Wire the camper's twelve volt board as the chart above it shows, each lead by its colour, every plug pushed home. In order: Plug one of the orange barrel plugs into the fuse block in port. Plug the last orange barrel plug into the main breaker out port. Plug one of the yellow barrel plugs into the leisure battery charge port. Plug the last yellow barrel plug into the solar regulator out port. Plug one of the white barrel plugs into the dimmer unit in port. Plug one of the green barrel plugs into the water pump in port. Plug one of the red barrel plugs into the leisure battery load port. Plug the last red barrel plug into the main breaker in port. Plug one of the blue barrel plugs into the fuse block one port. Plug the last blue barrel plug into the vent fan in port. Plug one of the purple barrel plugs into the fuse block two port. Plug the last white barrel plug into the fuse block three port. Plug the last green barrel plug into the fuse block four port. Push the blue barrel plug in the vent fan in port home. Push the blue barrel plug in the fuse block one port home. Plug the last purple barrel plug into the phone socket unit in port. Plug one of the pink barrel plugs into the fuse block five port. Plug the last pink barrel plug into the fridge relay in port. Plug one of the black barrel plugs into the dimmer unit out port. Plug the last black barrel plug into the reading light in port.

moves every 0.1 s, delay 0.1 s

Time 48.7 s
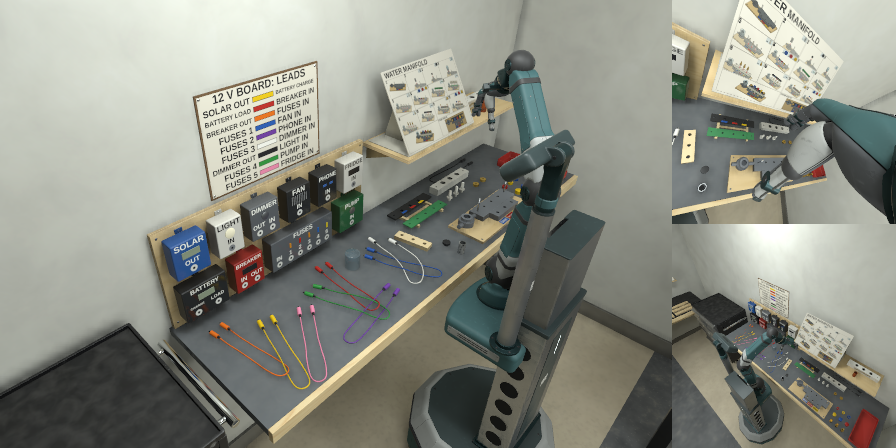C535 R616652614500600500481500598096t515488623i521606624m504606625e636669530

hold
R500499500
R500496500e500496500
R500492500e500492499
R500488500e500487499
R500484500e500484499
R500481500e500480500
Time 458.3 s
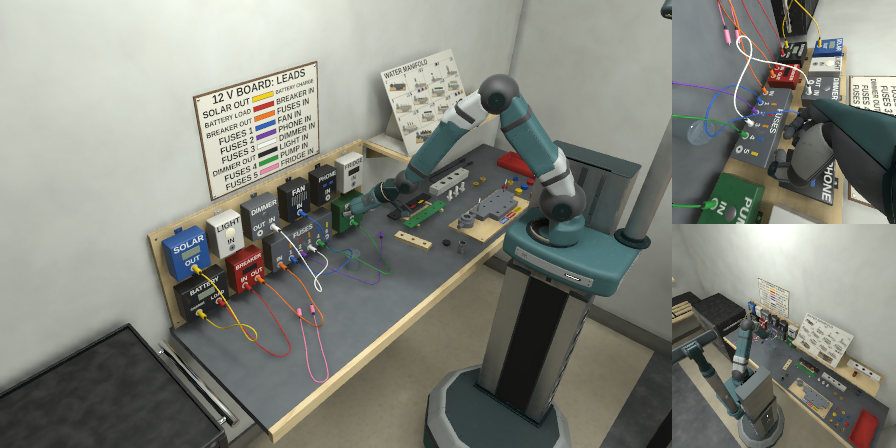C535 R518723587479574564406502467010t517529606i518565607m506543575e600608548

R533535550499512498500
R528539550499512498500
R523542549499511499500
R520545548499511499500
R518546548499510499500
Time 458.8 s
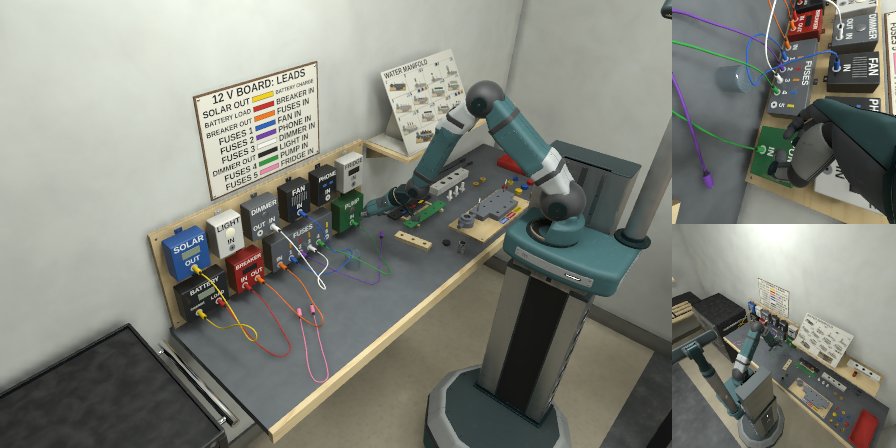C535 R535746614496577564401505489010t517529606i518565607m506543575e595621565

R517546547499510499500
R517545545499509500500
R515540540500508500500
R512533533500506500500
R508523523500504500500
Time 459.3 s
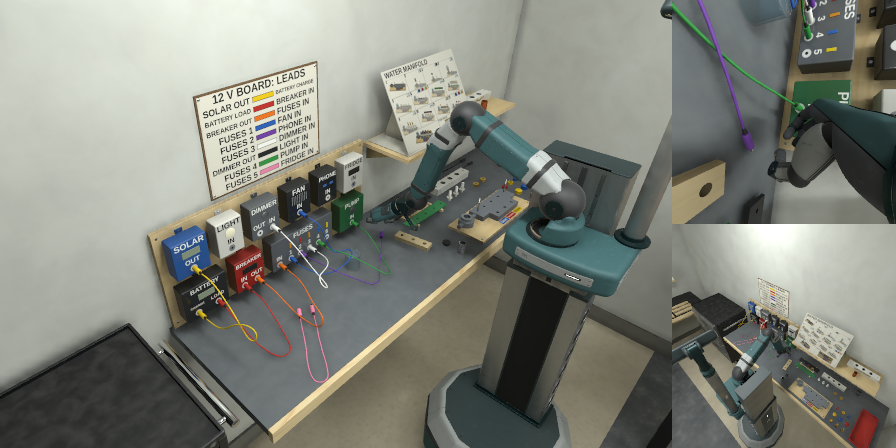C535 R543766634506578563400505503010t517529606i518565607m506543575e593641580

R505514514500502500500
R502506507500501500500
hold
hold
hold
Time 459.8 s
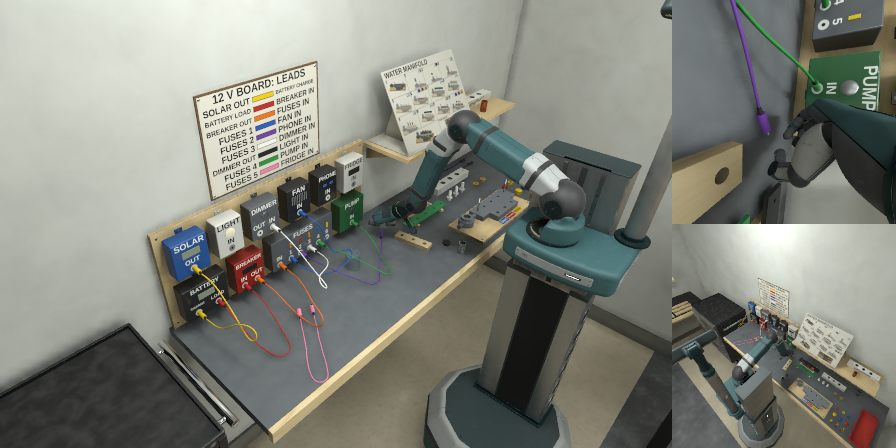C535 R544771639509578562400506507010t517529606i518565607m506543575e593645583

R499502493500499500500
R497505485500498500500
R496510478500496500500
R496514477500496500500
R497515485
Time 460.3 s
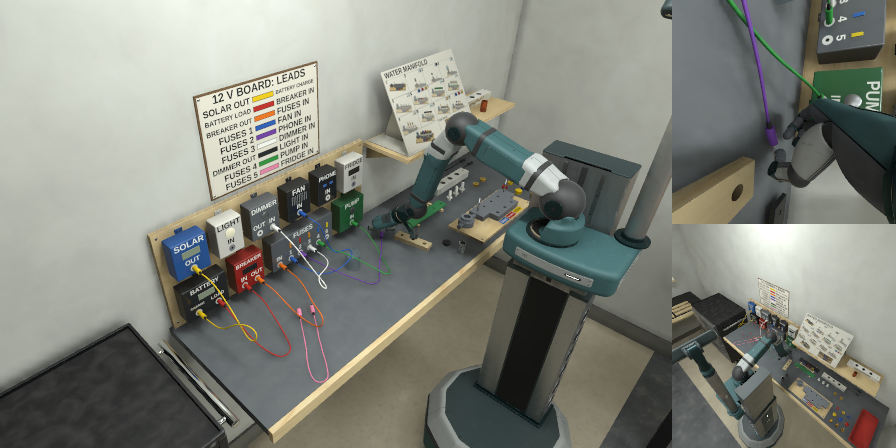C535 R543776630506578563400506502010t517529606i518565607m506543575e590647581

R499514494
R500509499
hold
hold
Ri500501502
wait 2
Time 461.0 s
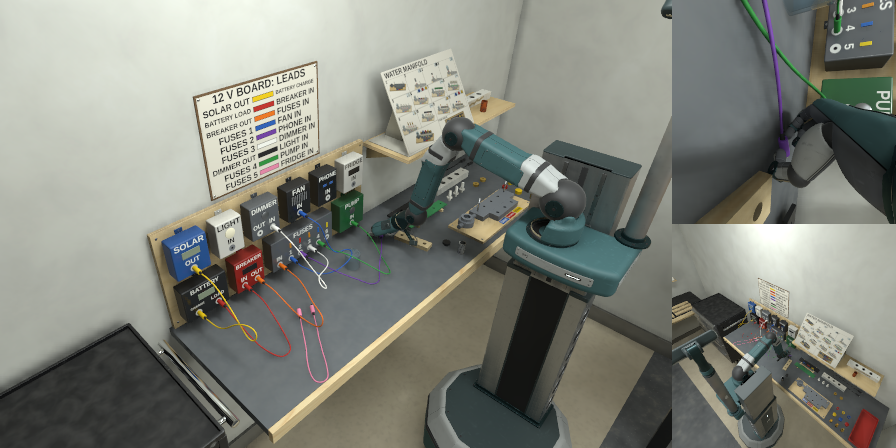C535 R542778630505578563400505502009t517529606i518564607m506543574e589650581

Rt500505500i500496501
hold
Ri500496501
Ri501495501
Rt501502500i501495500
Rt500498500i500499500
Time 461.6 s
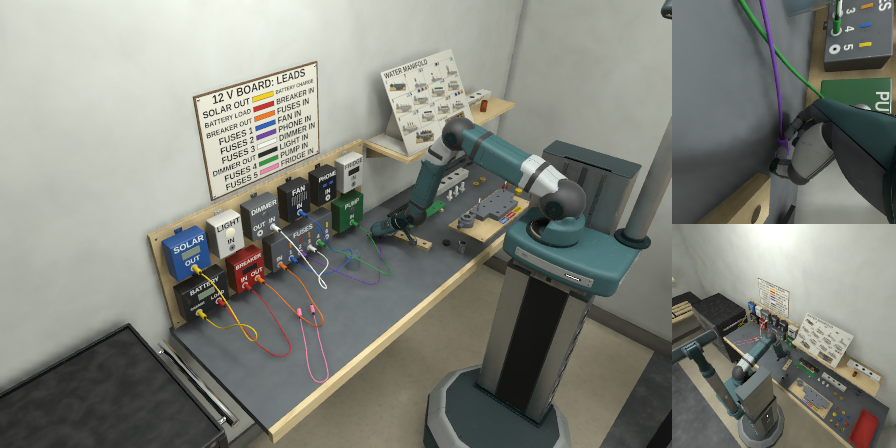C535 R542778630505578563400505502003t517534607i518561608m506543574e589650581

Rt501503497i501495497m500500498
Rt501509494i502490494m500500497
Rt502514492i503487493m500500497
Rm500500497
R502500499t502514493i502486494m500500497
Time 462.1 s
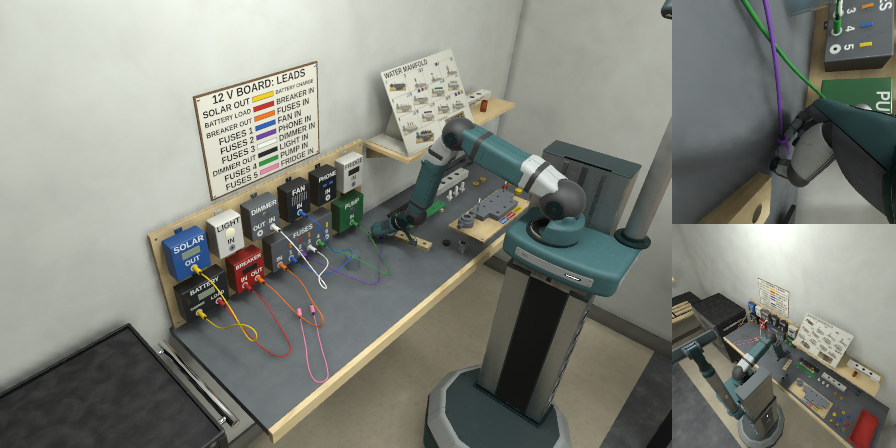C535 R542778630505578563400504502002t518535605i521559606m506543571e589649581

R503495498m500500497
R502488500m500500497
R501482501t502511494i502490494m500500497
R501486501t501506496i501494496m500500497
R500493501t501506497i500494497m500500497
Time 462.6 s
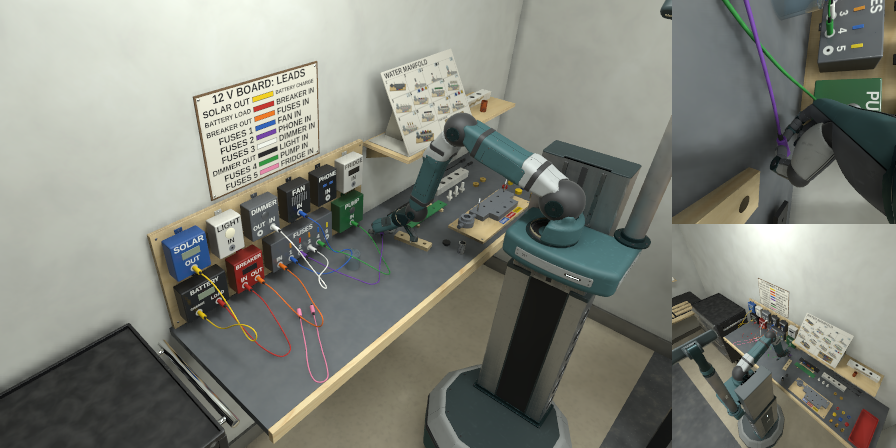C535 R543772630505578562400505502001t518535606i520559608m506543566e590644579

Rm500500497
R500499500m500501498
hold
R500497498500499499500
R500493494501498498500
